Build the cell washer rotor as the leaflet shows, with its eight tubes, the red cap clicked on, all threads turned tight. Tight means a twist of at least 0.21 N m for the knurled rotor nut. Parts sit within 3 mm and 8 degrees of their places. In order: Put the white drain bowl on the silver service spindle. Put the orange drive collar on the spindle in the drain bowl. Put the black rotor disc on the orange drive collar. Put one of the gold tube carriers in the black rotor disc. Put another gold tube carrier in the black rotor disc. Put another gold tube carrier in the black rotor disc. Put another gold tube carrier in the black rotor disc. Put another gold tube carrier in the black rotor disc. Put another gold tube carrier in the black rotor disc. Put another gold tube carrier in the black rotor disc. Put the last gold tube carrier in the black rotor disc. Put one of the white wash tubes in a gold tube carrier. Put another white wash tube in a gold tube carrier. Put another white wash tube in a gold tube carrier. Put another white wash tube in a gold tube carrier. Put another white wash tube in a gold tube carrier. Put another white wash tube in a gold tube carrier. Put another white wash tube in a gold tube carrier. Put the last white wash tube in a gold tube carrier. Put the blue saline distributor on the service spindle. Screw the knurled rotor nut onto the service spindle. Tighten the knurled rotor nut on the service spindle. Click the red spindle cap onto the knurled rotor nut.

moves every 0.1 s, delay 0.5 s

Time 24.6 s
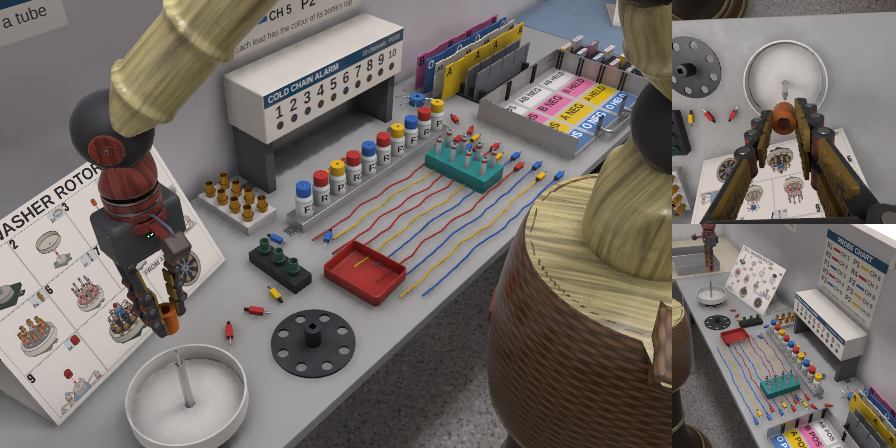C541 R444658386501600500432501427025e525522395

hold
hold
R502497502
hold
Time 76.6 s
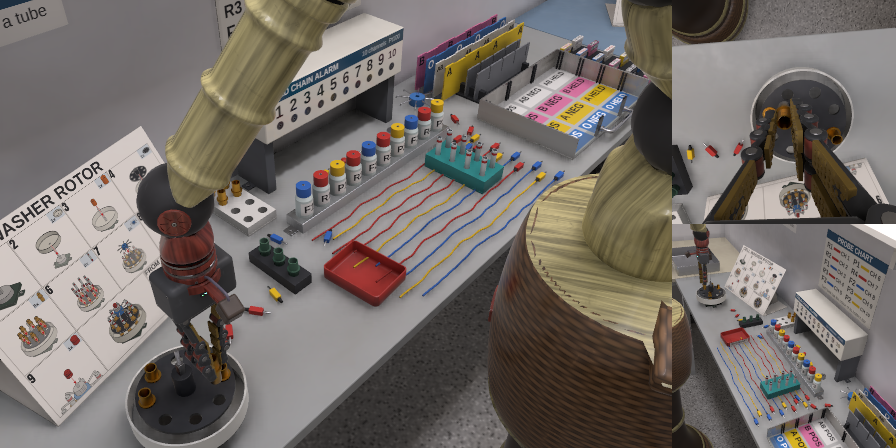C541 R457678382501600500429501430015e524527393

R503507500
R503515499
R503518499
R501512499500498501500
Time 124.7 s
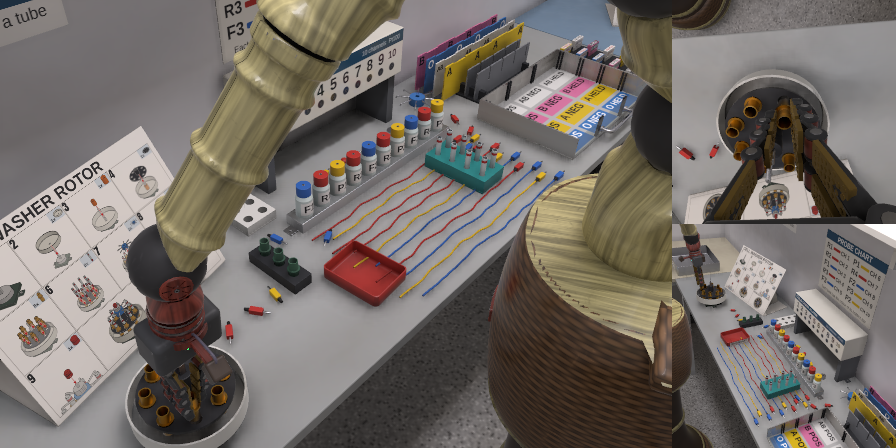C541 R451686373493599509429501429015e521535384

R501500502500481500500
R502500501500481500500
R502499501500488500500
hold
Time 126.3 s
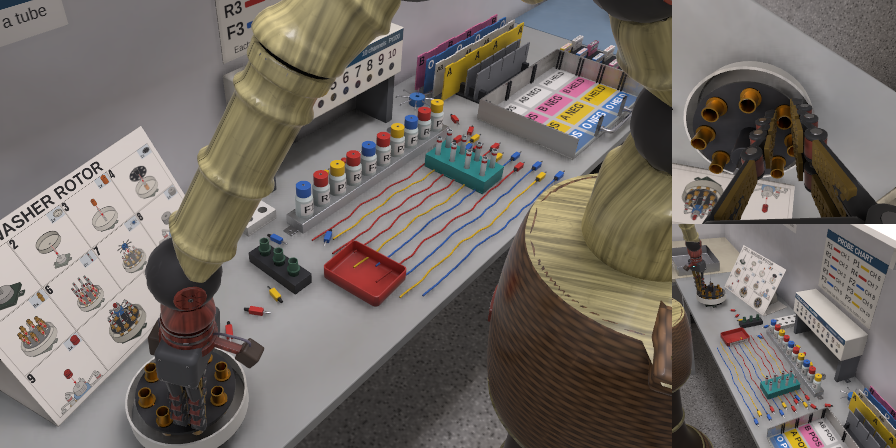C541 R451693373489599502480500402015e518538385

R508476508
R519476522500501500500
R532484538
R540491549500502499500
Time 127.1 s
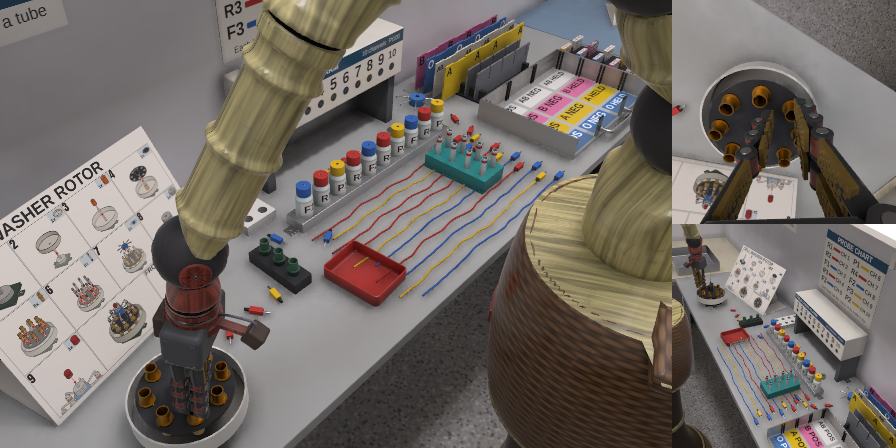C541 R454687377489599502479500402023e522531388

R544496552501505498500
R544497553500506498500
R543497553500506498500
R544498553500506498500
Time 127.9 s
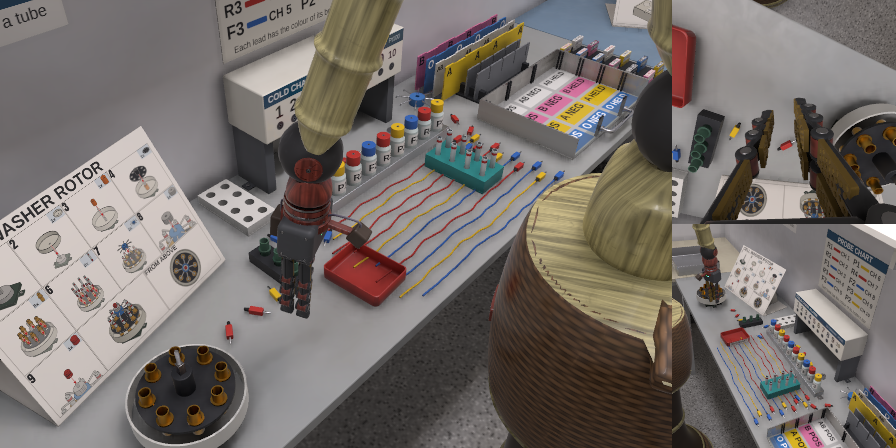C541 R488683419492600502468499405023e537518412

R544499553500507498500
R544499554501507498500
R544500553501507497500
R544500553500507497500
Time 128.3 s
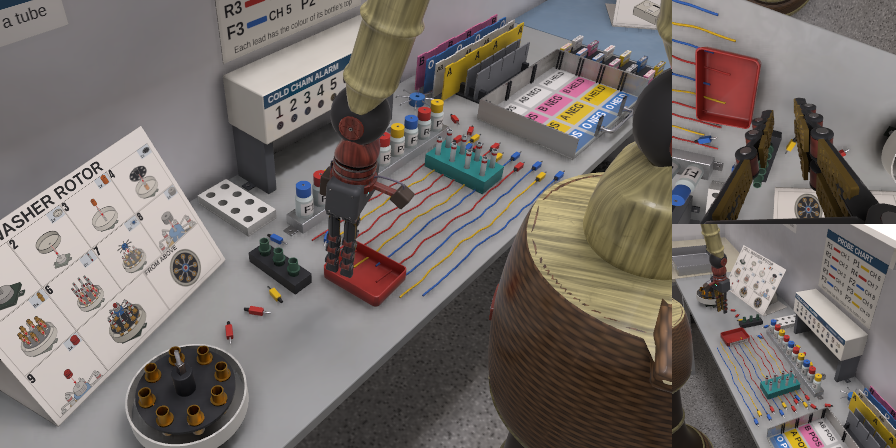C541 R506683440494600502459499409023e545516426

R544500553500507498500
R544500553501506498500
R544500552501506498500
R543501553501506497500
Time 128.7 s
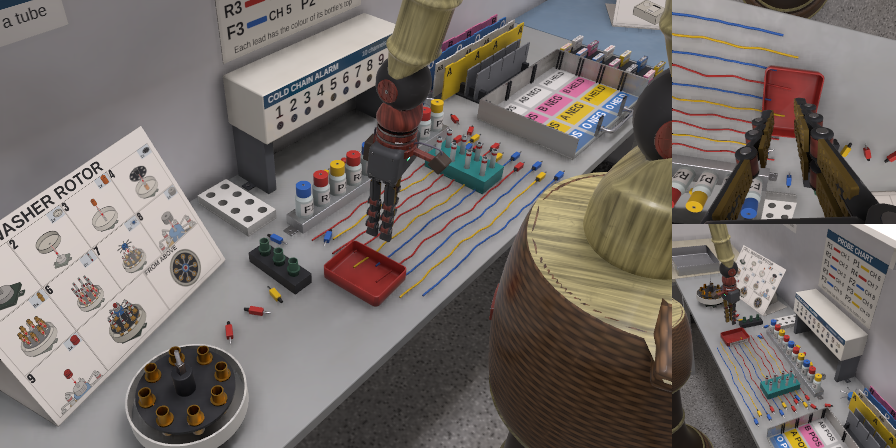C541 R523683462495600501450499413023e555515440

R544501553500506497500
R543501552501505498500
R543502552501505498500
R543503551501504498500
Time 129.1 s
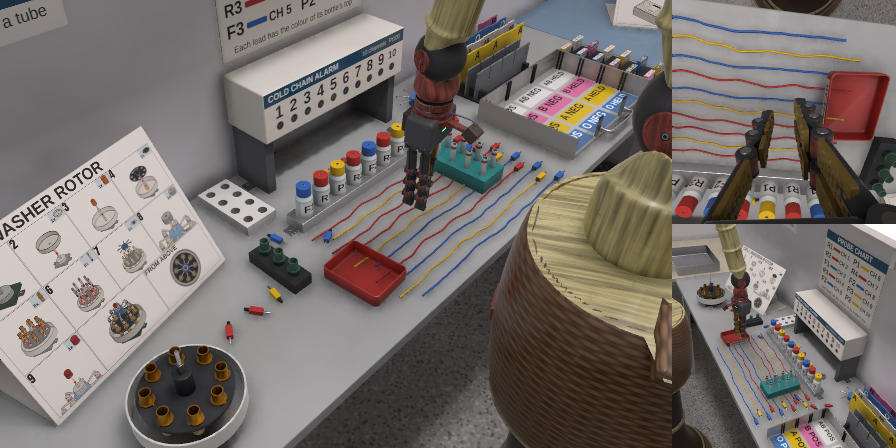C541 R541683483497600500442499418023e565516453

R542504551501503498500
R538506545501502498500
R530508536
R518509521
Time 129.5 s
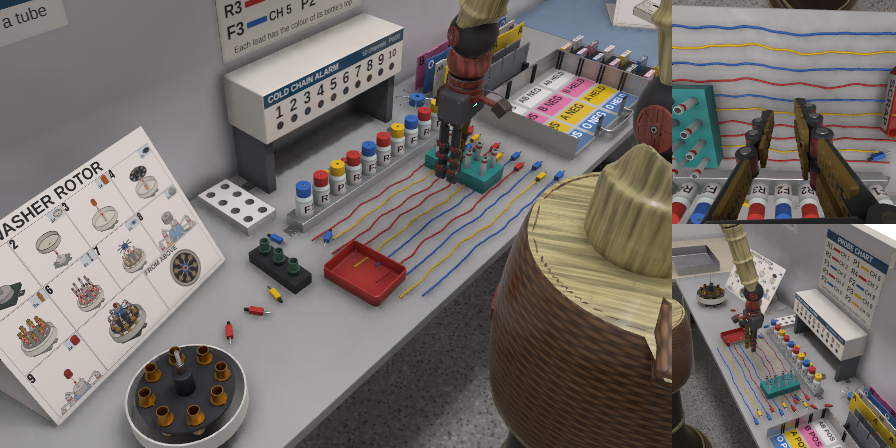C541 R556684502499600499436499423023e576519466

R508508509
R502505501
R500501500
hold
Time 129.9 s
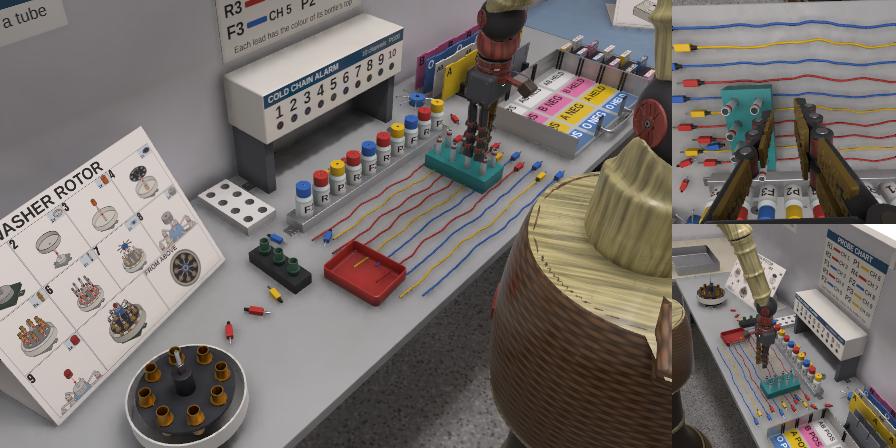C541 R575686525500600499432499426023e586525477

hold
hold
hold
R500498498
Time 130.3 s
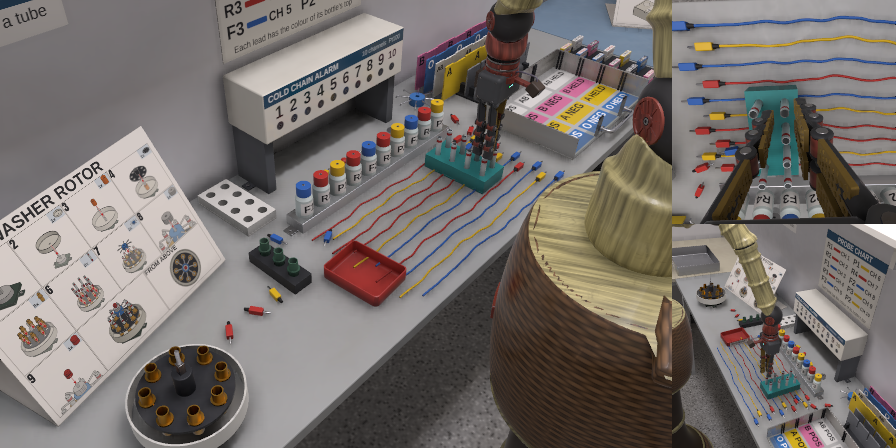C541 R580690531501600499432500426023e589529481

R500498497
R500498497
hold
hold
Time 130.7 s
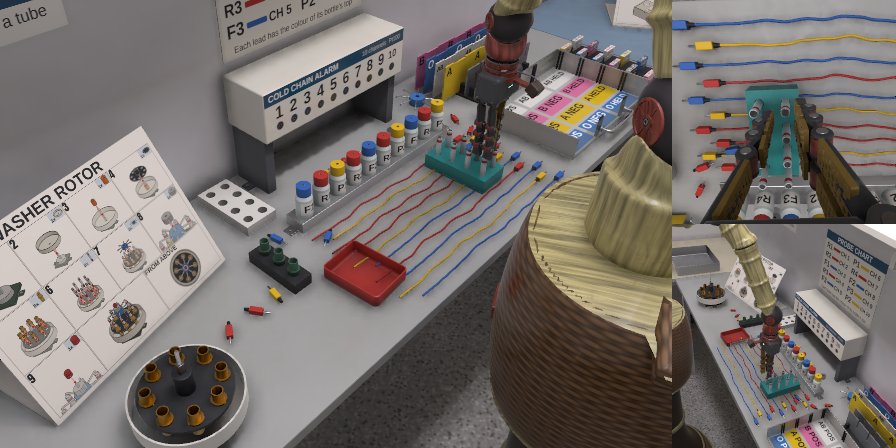C541 R580690532501600500432501426023e589529481

hold
R500507499
R500515500
R500520499
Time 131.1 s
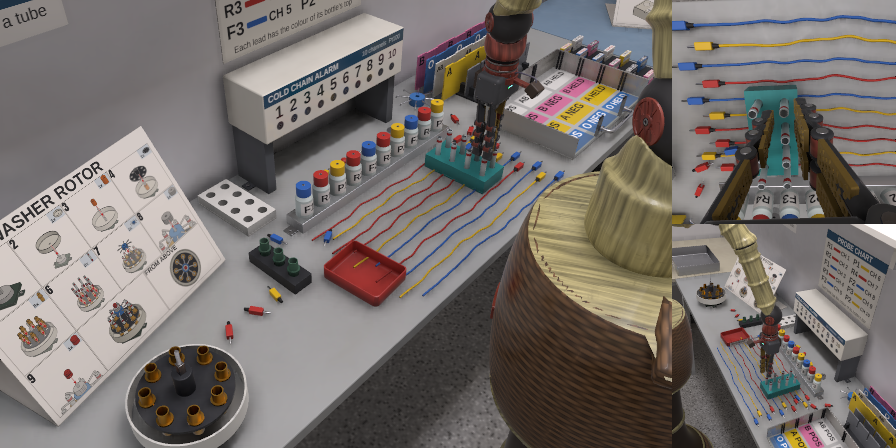C541 R580690531501600500432501426023e588529481

R500517500500500500477
R501510497
hold
R501498498
hold
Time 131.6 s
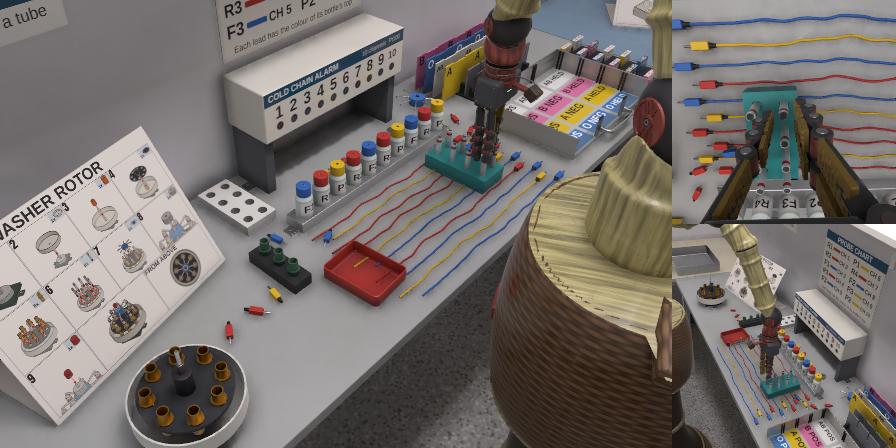C541 R580694531501600500432501426023e588532483

hold
hold
hold
R500496499
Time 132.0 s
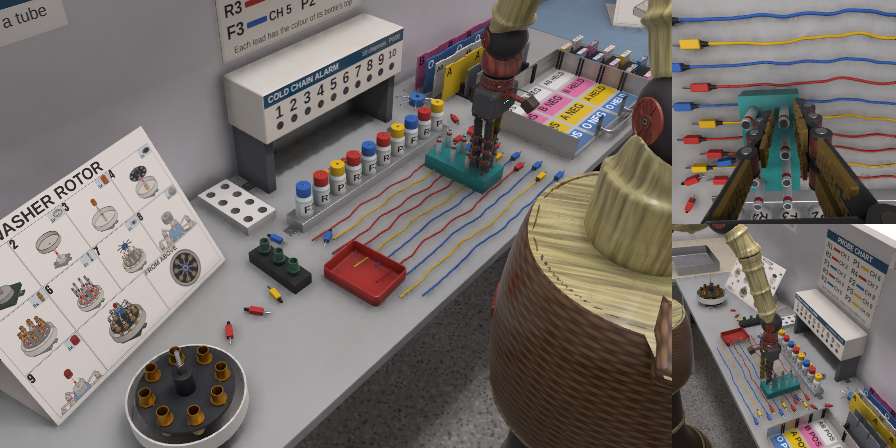C541 R579699531501600500432500426020e588536485

R500485499
R500473498
R494464493
R485462485
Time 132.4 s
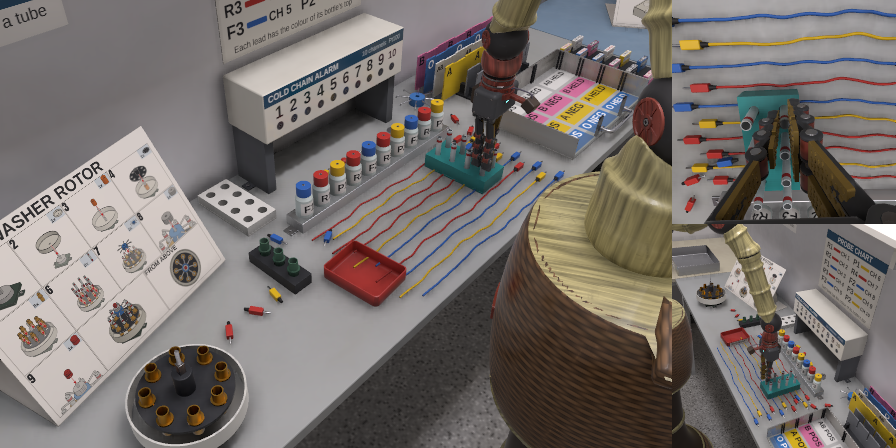C541 R580699531501600500432501426009e588536486

R471466475
R459472466
R452478460
R450482458499500501500
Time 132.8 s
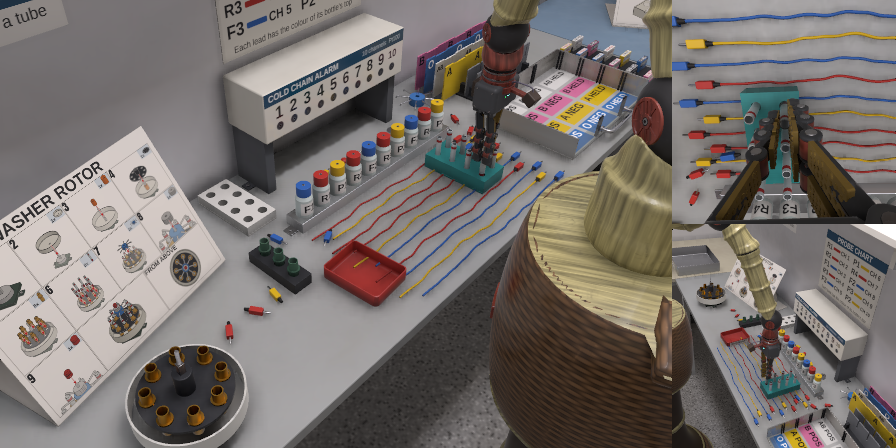C541 R579696532501600500432501426009e588532483

R451486457
R451488457
R451489456
R450490456
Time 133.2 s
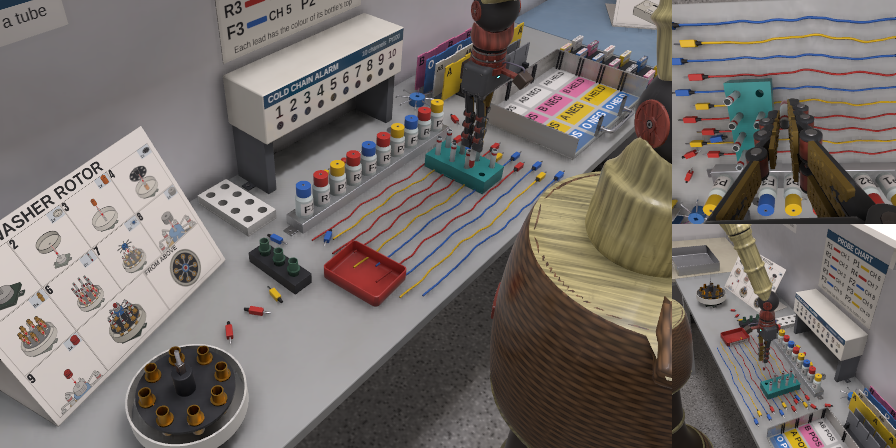C541 R569680522502600501432502427009e583520471

R450491455
R450492455
R450493455
R450493455
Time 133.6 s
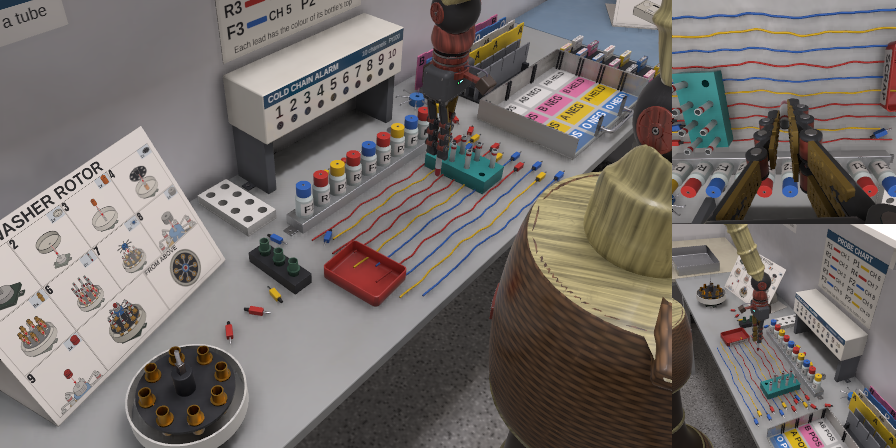C541 R548674506502600501432502427009e572514459

R450494455
R451494455
R451495455
R451495455
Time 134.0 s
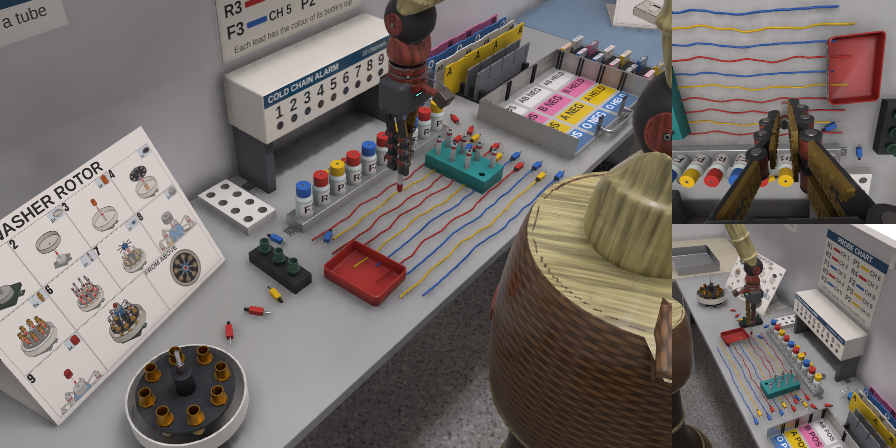C541 R527671488502600501432502427009e562511448

R451496455
R452496454
R452497454
R452497454499500502500
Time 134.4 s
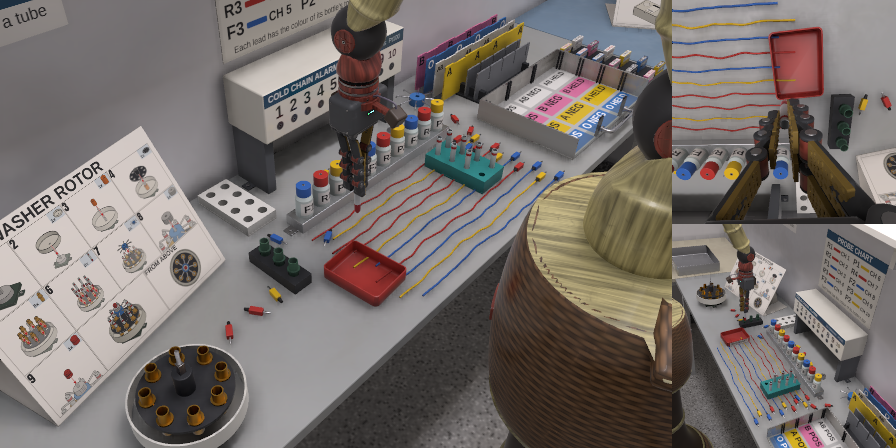C541 R507669470502600501432502427009e553511437

R453498454
R453498453
R454498453
R455499453
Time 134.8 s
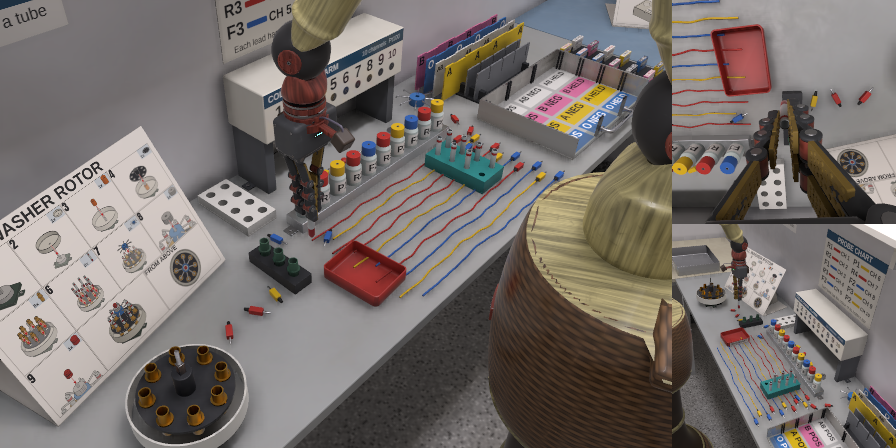C541 R487667451502600501432502427009e543513427

R455499452
R456499451
R458500450
R460502449
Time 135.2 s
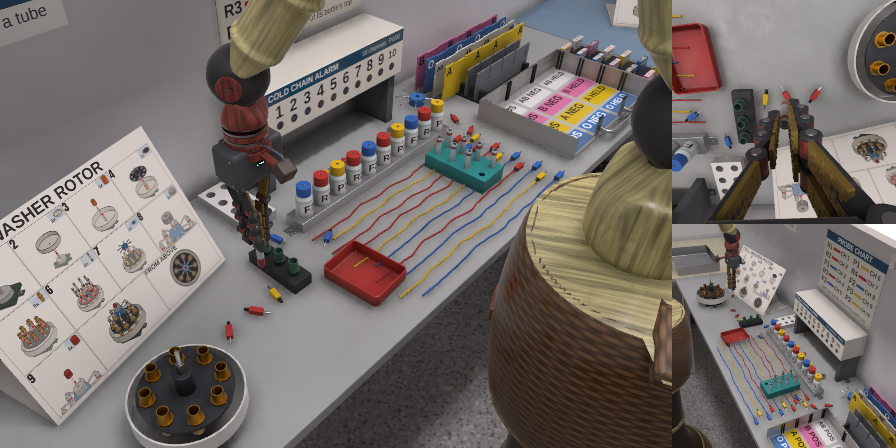C541 R467667432502600501432502426009e533517418

R464503449
R471504451
R482503459
R493504469
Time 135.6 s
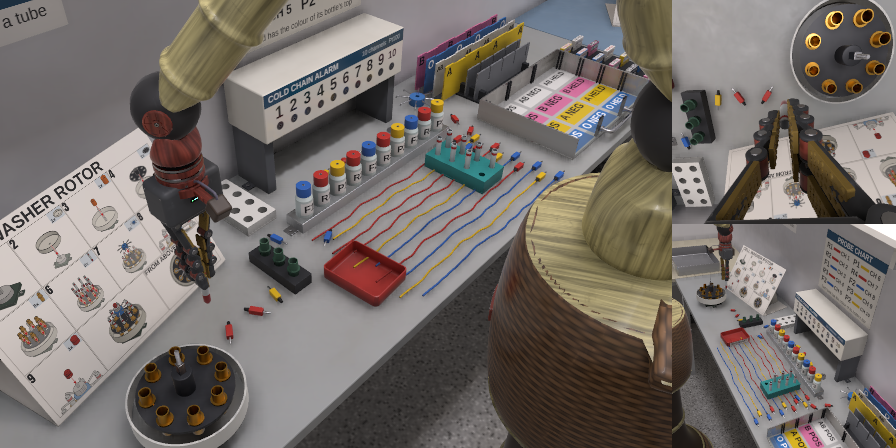C541 R448667412502600501432502427009e523524408

R501503480
R505502487
R504502494
R502503498499500500500
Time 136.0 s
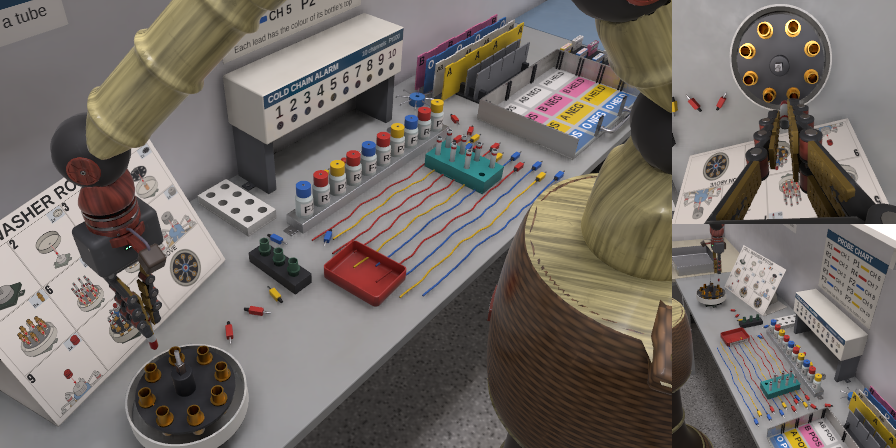C541 R433668391502600501432502427009e515533397

hold
hold
hold
hold
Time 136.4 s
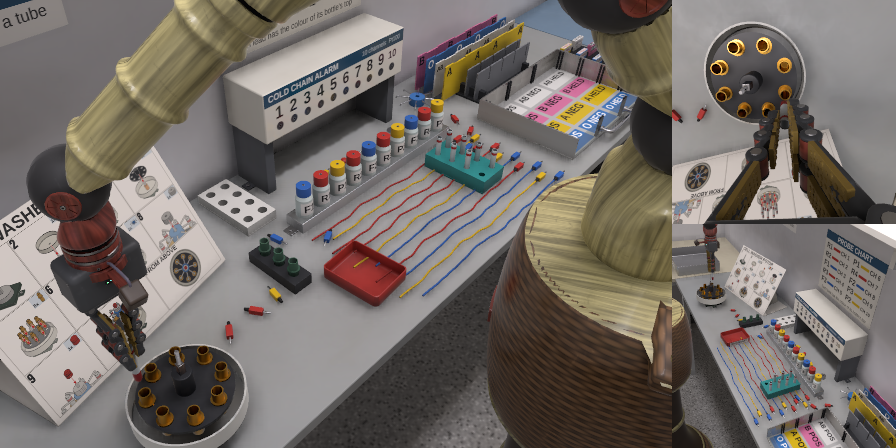C541 R431670381501600501432501426009e514536392

hold
hold
R502498502
R503498502
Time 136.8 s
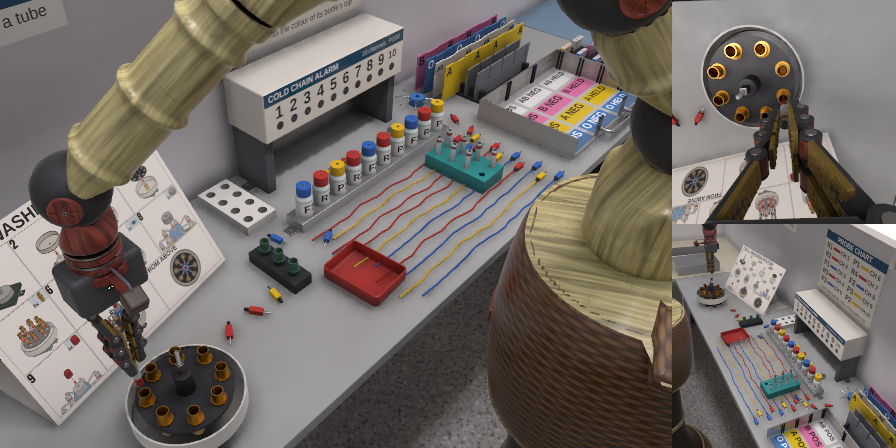C541 R431672380501600500432501426009e513536392

R503498502
hold
hold
hold
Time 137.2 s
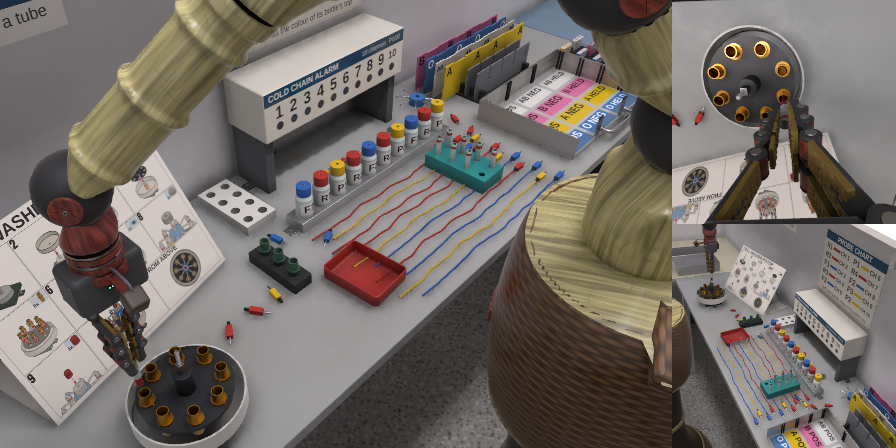C541 R431672380501600500432501426009e513536392

R502506500
R502513499
R502517499
R501515500
R502519501
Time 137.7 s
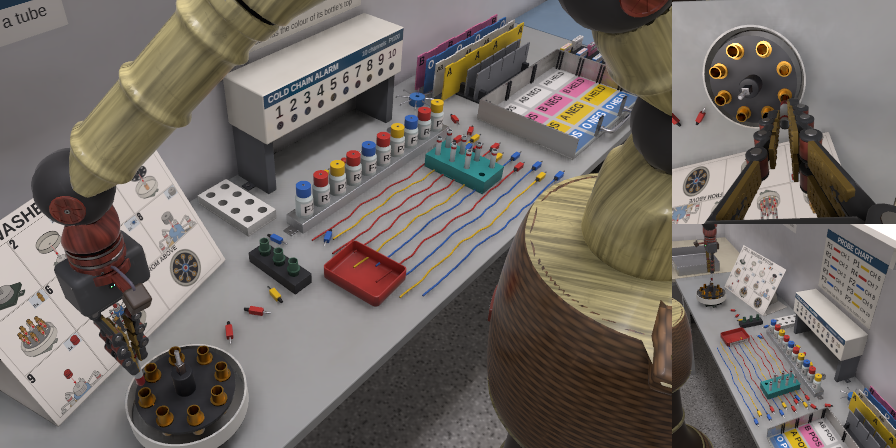C541 R432672380501600500432501426009e513536392

R502524501
R502522501
R501516500500500501510
R501507500500500501509
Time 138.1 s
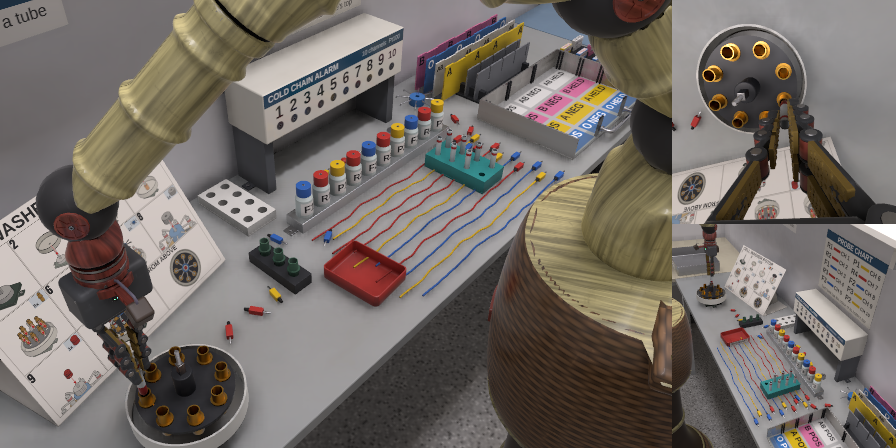C541 R432677380501600500432501427009e512539391

hold
hold
hold
hold
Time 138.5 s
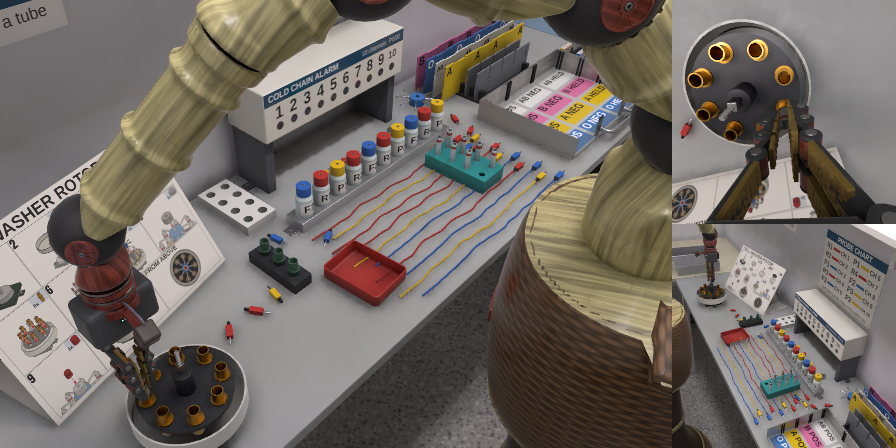C541 R432687380501600500432501427009e509545391

R501496501
R500486502
R500476507500500500506
R503476524
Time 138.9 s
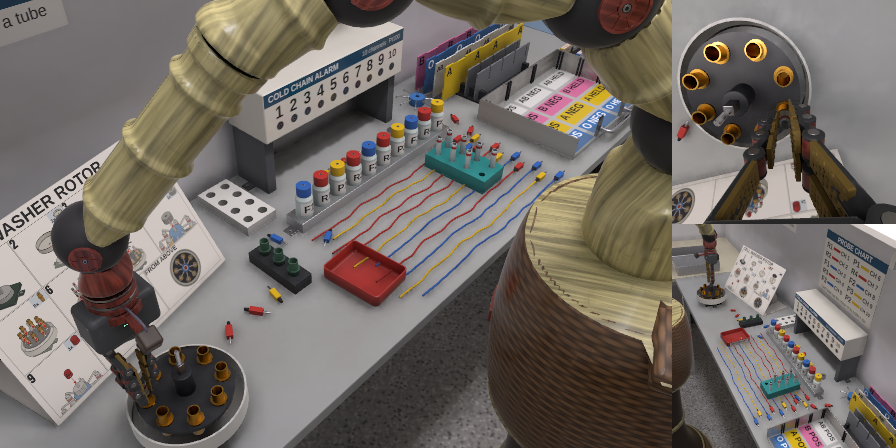C541 R432688380501600500432501427015e508546391

R508484543
R519491555
R529493558
R539495556
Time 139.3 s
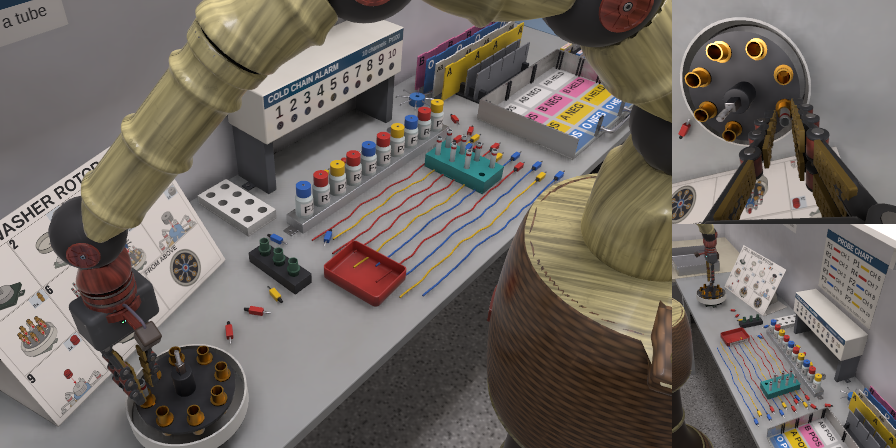C541 R431686380501600500432501426018e508545391

R542496553
R543497551
R543498551
R544499551
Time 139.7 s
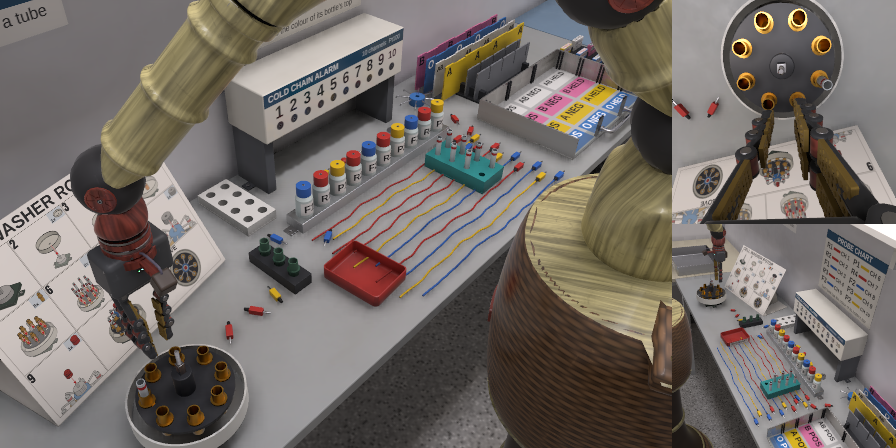C541 R436680398501600500432500427024e512539400

R546499550
R547499550
R547499549
R547500549
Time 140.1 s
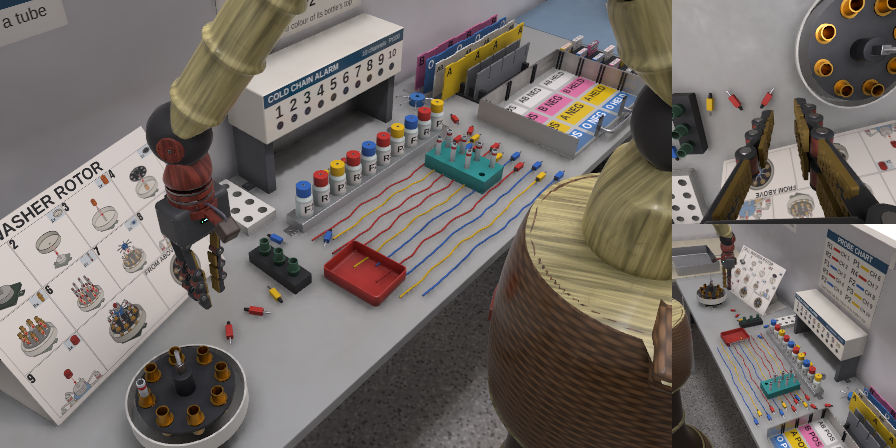C541 R453679420500600499432500427024e520530412

R547500548
R548500548
R548500548
R549501548
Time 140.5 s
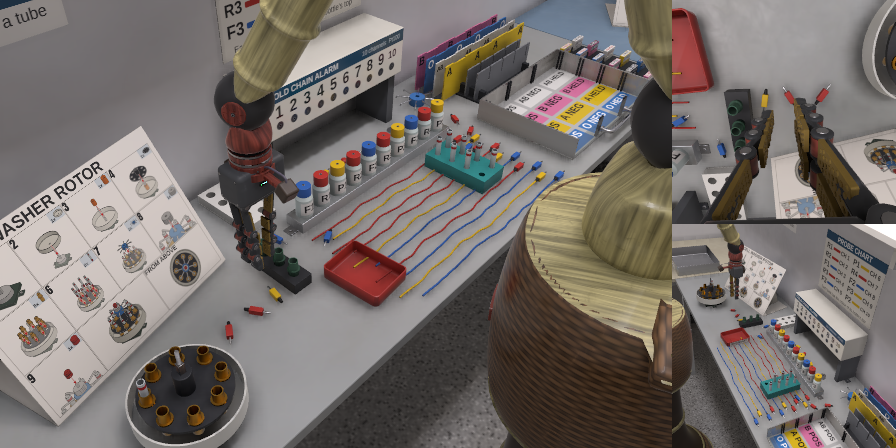C541 R471679441500600499432499427024e529525423

R549501547
R549501547
R548501547
R549502546
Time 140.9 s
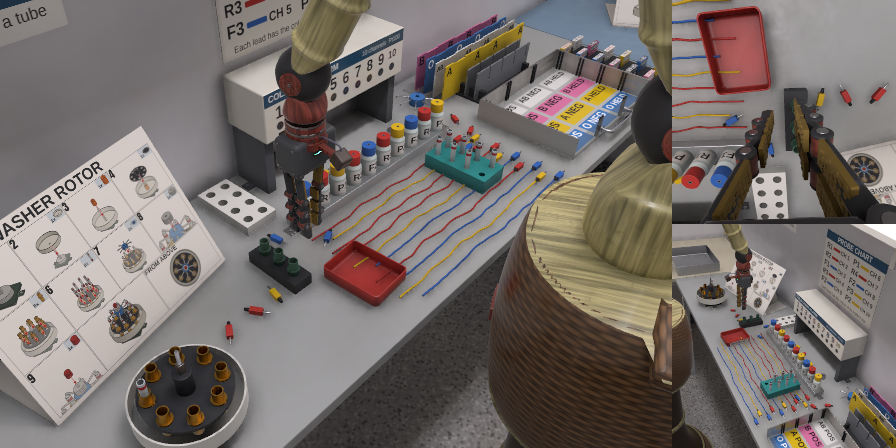C541 R488680458500600499432499427024e538521435

R549502546
R550502546
R550502546
R550503545502500498500
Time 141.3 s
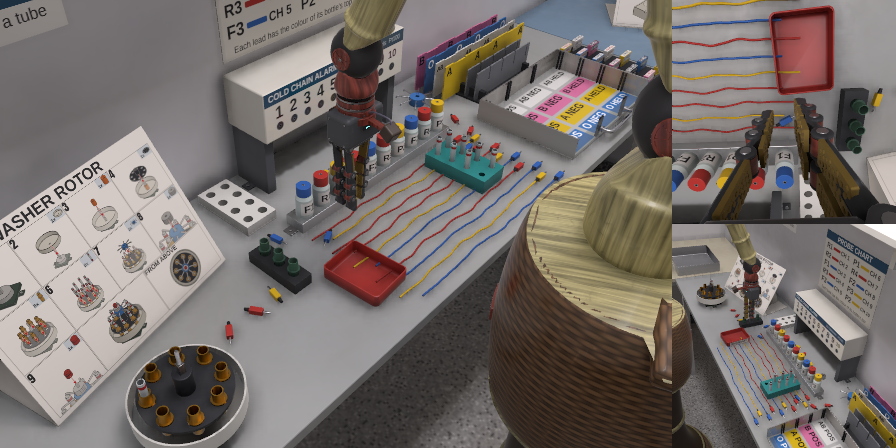C541 R510681480500600499432499427024e549520446

R549503544
R549503544
R549504544
R549504545
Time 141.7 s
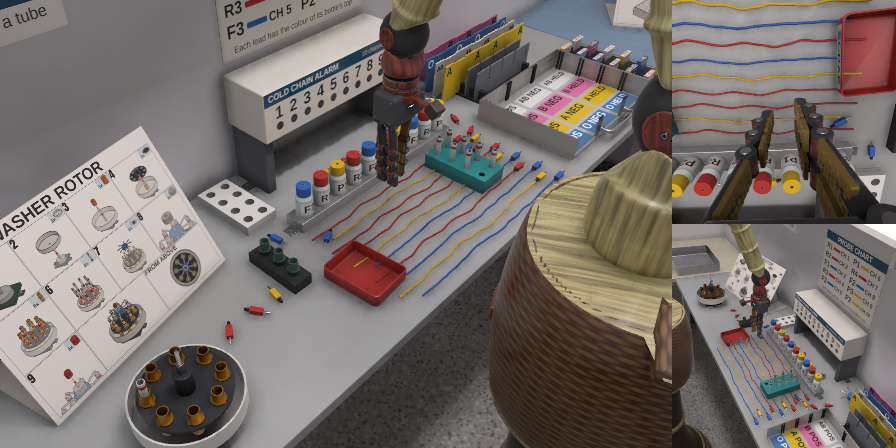C541 R530682500499600498432498427024e560521458

R549506544
R543507538
R534509530
R520509517
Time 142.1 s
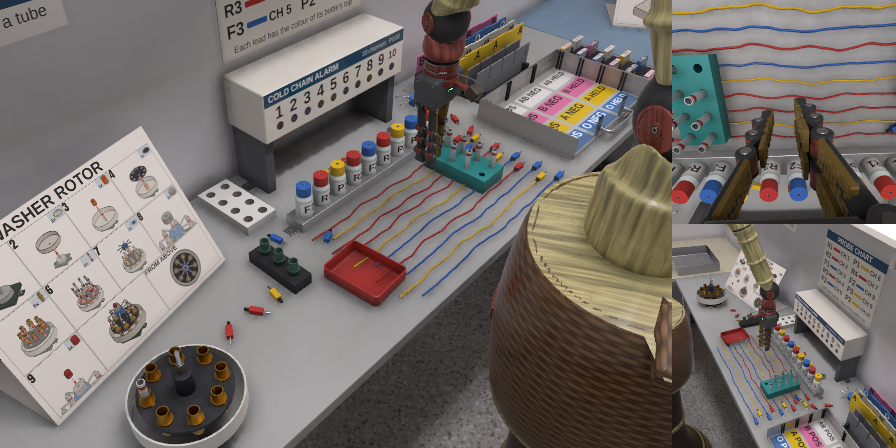C541 R550684518500600499432499427024e571523469

R509509507
R502505501
R500501500
hold
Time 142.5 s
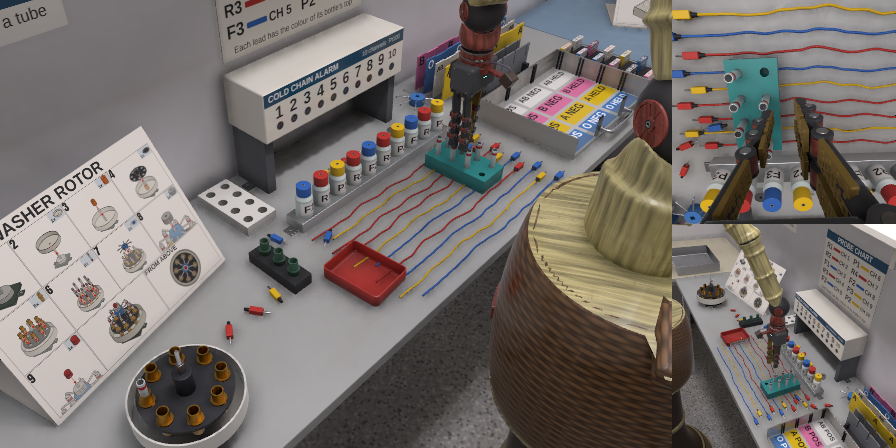C541 R569687535500600499432499427024e582529479

hold
hold
hold
R500498498
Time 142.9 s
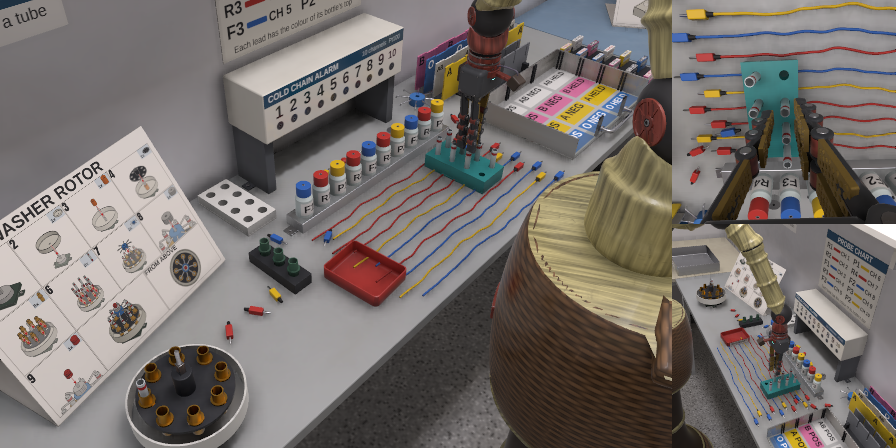C541 R572691538501600499432500427024e585533483

R499498497
hold
hold
hold
R501507498
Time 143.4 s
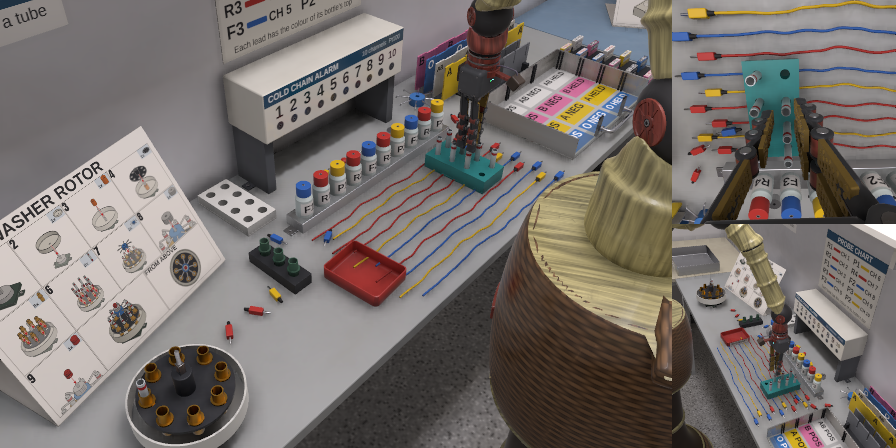C541 R572691539501600500432501427024e585533483

R502514498
R501518498
R501515499500500500476
R501510497
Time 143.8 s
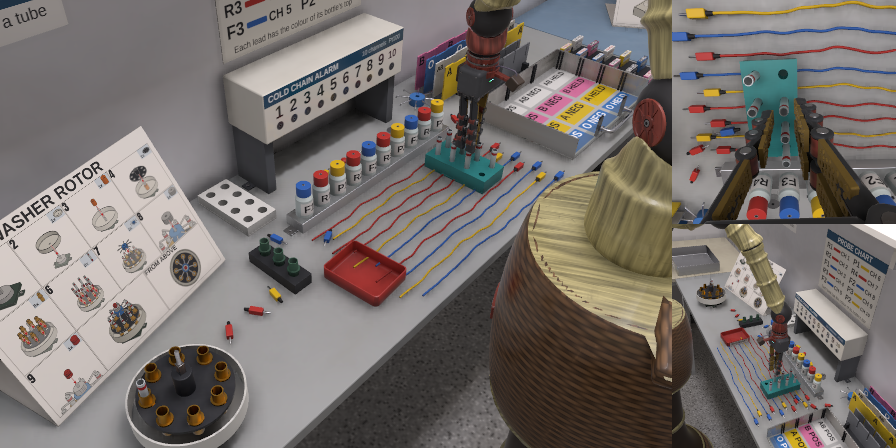C541 R572691538501600500432501427024e584533483

R501502498
hold
hold
hold
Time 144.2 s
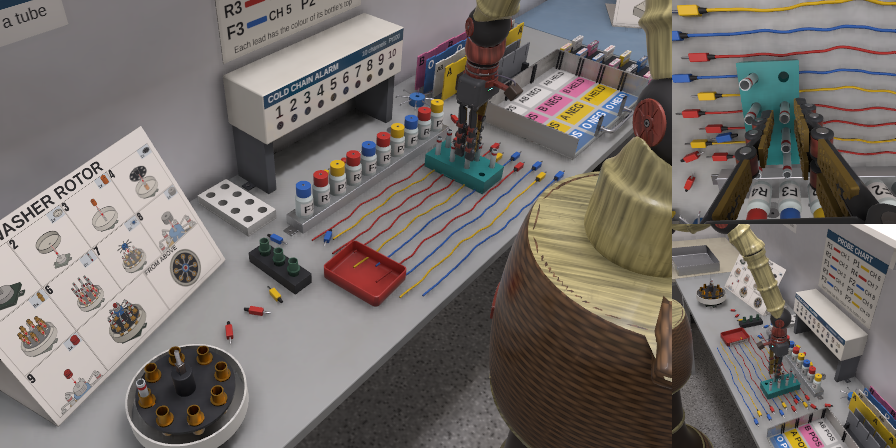C541 R572697538501600500432500427024e584536486

hold
R500499499
hold
hold
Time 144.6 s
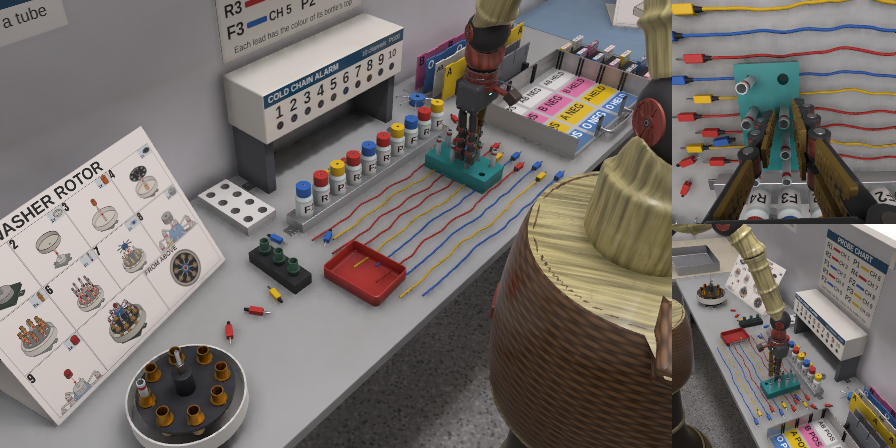C541 R572699538501600500432501427016e584538487

R501497499
R501486499
R499472498
R494462492
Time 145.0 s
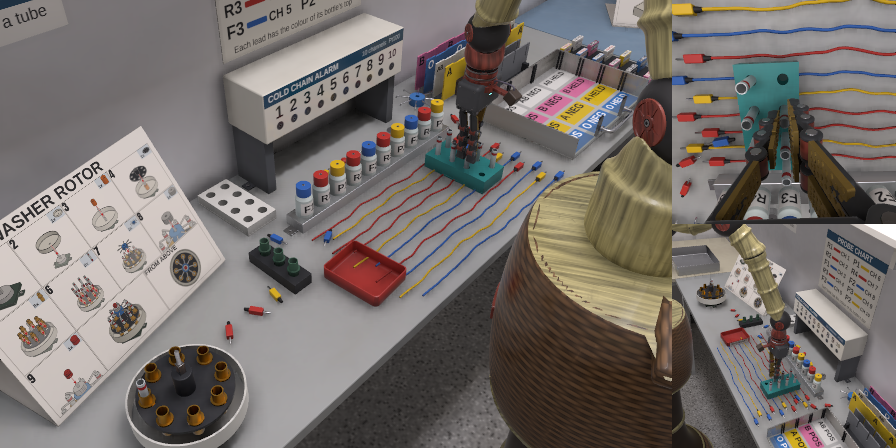C541 R572699538501600500432500427009e584538487

R486461483
R474465471
R463471461
R456478454
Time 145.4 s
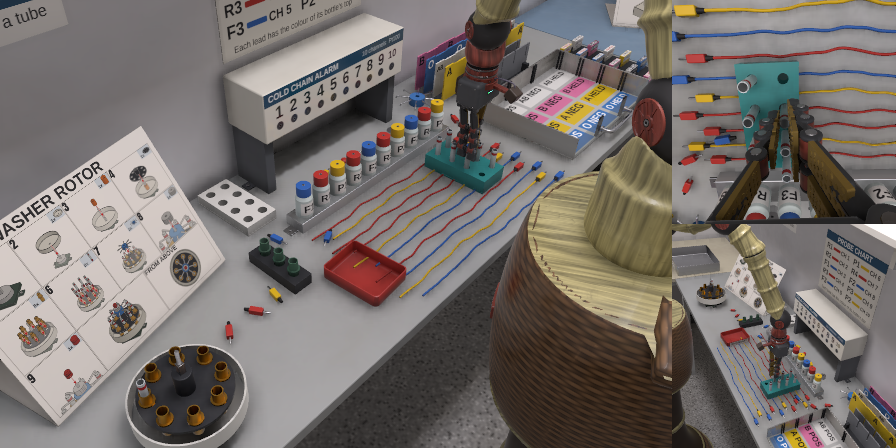C541 R572696538501600500432501427009e584537486

R455482452
R455486451
R455487451
R455489451
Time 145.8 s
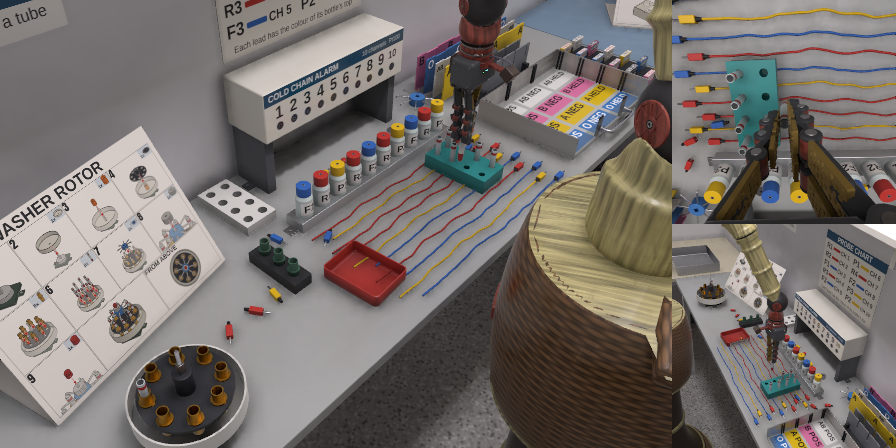C541 R565681530501600501432501427009e582525476

R454490451
R454491450
R453492451
R454493450
